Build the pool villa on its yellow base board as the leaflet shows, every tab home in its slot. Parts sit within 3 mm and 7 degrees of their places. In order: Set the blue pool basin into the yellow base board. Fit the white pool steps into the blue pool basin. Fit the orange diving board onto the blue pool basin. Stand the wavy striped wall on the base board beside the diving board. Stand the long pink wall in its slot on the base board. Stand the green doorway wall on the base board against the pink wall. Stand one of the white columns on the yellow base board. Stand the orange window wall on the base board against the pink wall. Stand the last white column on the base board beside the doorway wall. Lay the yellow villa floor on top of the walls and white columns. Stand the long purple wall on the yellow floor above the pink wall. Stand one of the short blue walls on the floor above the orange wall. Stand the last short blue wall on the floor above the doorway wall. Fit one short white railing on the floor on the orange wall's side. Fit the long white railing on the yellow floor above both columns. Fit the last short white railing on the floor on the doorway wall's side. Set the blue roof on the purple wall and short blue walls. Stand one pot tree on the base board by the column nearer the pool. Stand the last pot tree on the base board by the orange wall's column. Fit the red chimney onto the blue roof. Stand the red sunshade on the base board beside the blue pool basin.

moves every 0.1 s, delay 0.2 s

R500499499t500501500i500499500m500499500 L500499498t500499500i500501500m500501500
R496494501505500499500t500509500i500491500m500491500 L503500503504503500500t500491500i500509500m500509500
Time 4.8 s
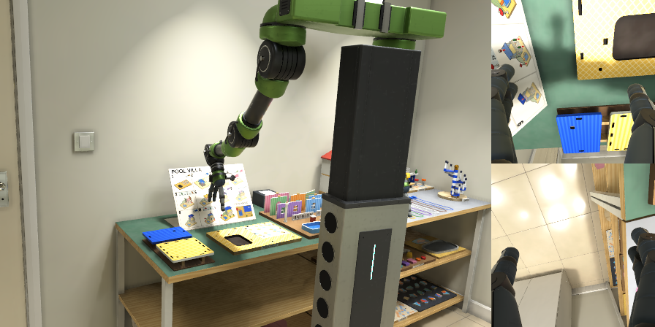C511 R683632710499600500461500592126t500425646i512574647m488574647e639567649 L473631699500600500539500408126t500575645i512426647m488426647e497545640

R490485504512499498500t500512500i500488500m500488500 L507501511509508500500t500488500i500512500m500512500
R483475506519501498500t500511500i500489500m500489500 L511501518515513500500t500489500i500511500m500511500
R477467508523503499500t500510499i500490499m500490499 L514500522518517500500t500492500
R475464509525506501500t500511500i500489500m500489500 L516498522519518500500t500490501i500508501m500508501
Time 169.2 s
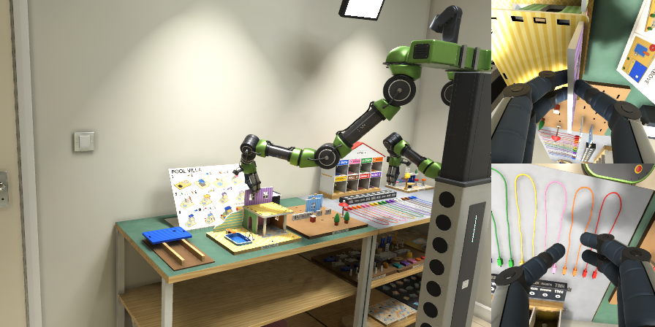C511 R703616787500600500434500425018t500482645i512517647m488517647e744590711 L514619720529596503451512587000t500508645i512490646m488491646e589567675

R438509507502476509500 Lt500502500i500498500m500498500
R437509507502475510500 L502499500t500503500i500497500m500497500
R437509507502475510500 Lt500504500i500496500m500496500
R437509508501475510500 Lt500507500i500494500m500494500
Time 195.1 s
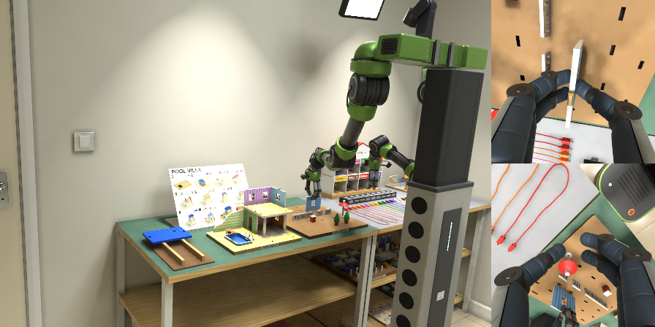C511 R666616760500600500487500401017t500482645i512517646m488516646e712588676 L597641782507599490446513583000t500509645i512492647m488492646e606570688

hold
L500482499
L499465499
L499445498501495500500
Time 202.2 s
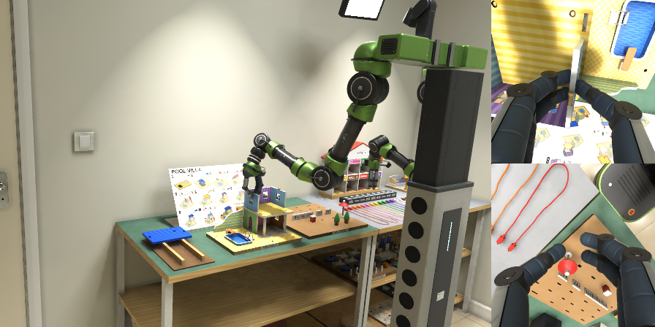C511 R666616760500600500487500401017t500482645i512517646m488516646e712588676 L513619700510599508418513445000t500509645i512492647m488492646e585584651

Lt500483492i500516492m500515493
Lt500494498i500506498m500505498
Lt500501500i500499500m500499500
Lt500502500i500498500m500498500
Lt500503500i500497500m500497500
Lt500504500i500496500m500496500
Lt500507500i500493500m500494500
Lt500505500
hold
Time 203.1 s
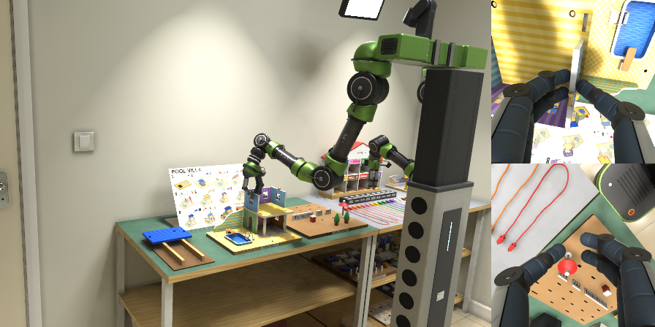C511 R666616760500600500487500401017t500482645i512517646m488516646e712588676 L513619700511599508418513445007t500513645i512489647m488488647e585584651

hold
L501497499
L501485499
L501470499
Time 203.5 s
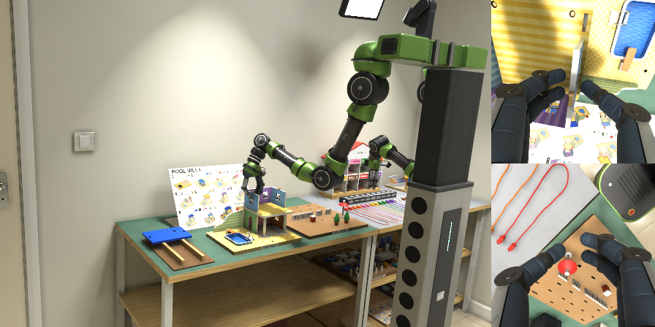C511 R666616760500600500487500401017t500482645i512517646m488516646e712588676 L513619700511599508418513445017t500518645i512483647m488483647e585584651

L501451500500502500500
L504439503500505500500
L512439509500510501500
L521448516500514501500
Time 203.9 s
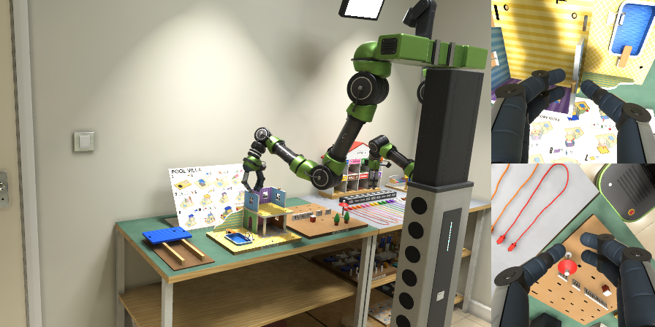C511 R666616760500600500487500401017t500482645i512517646m488516646e712588676 L513610700510599508417513446017t500518645i512483647m488483647e583584652

L534468526500518500500
L544488535499520499500
L552508541499522499500
L555521544499523499500
